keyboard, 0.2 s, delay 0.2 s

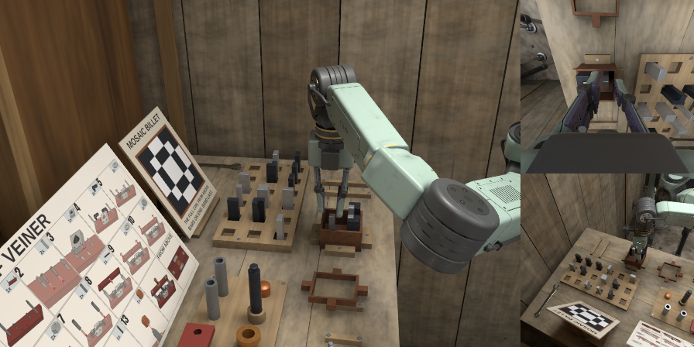R 116 571 911, 0 100 0, -98 0 19, 24. Base. Camera 675, -2 48 88, 100 4 0

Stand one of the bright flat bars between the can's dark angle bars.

> a33 f3 w4
